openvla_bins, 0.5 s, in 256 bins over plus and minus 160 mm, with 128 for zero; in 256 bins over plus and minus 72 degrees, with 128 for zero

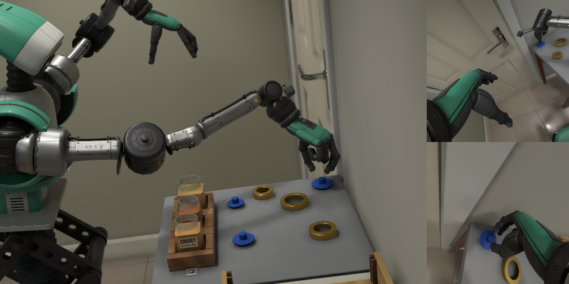R 261 61 1594, 15 92 35, 91 1 -42, 24, tips 15 27 124, 24 67 125, 6 67 125, -10 40 66, -21 39 60. L -112 -235 1783, 14 92 36, -99 16 -3, 96, tips 15 12 123, 21 -106 124, 4 -106 125, -13 -107 122, -28 -104 102. Base. Camera 1623, -14 -92 -36

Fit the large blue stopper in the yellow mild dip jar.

132 148 136 128 128 128 45 128 131 128 128 124 128 128 124 129 128 128 128 128 128 128 128 128 128 128 128 128 255 128 128 128 128 128 128 128 128 128 128 128 128 128 128 128 128 128 128
